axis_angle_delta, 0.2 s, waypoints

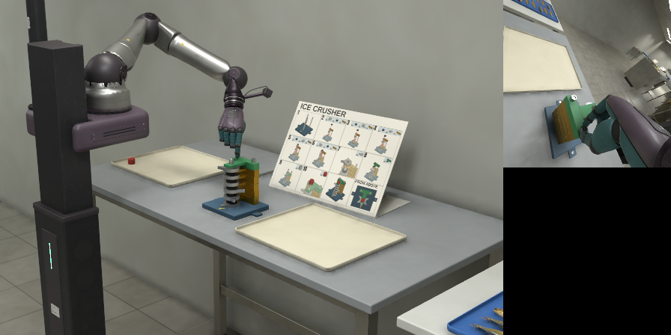R 375 -212 161, 0 -1 -100, -74 -67 0, 0, tips 13 37 123, 16 58 125, 7 45 63, -10 41 57, -21 41 52. Base. Camera -1142 -1862 813, 66 69 -30, 72 -69 0

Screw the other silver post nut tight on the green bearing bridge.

position: 0.0 0.0 -0.1; rotation: 0.03 0.00 -1.00 24.0; gripper: 0.0; thumb: 0.5 1.6 -0.6; index: 0.3 -1.8 -0.7; middle: 0.0 0.0 0.0; ring: -0.1 0.1 -0.1; little: 0.0 0.1 -0.1
base: 0.0 0.0 0.0
